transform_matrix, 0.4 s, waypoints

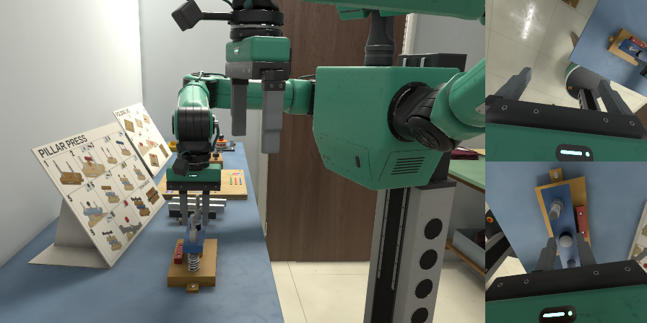R 563 93 114, 0 -1 -100, 96 -29 0, 32. L 539 375 348, 0 0 -100, 0 -100 0, 110. Base. Camera 707 829 431, -31 -92 -24, -95 32 2
right matrix: 0.288 0.958 -0.005 0.563 0.958 -0.288 -0.011 0.093 -0.012 -0.002 -1.000 0.114; gripper: 0.032
left matrix: 1.000 0.000 -0.002 0.539 0.000 -1.000 -0.002 0.375 -0.002 0.002 -1.000 0.348; gripper: 0.110
base: 0.000 0.000 0.000

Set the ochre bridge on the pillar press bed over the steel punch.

right matrix: 0.287 0.958 -0.005 0.552 0.958 -0.287 -0.012 0.057 -0.013 -0.002 -1.000 0.159
left matrix: 1.000 0.000 -0.001 0.539 0.000 -1.000 -0.001 0.375 -0.001 0.001 -1.000 0.348
